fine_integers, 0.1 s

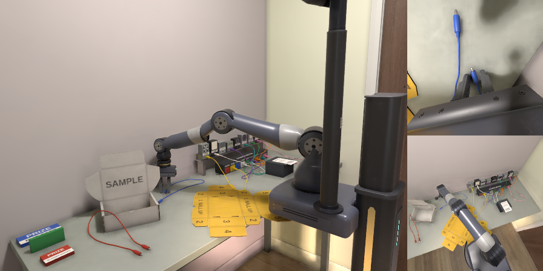R 677 254 13, -6 7 -100, 77 63 0, 25. Base. Camera -400 1043 549, 70 -69 -20, -71 -70 -4
67708,25444,1285,-13090,-27659,-609,2537,0,0,0

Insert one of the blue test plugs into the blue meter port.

67659,25417,1091,-13074,-27634,-725,32,4,-15,2
